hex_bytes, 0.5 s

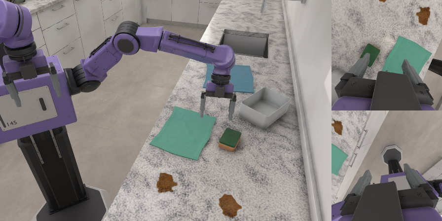R -354 408 594, 0 100 0, -89 0 -46, 94. L 189 602 753, -6 94 -34, -99 -1 15, 94. Camera 744, 0 61 79, 100 0 0

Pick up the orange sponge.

8008008008008008000006CE5419C282A94BA5C000
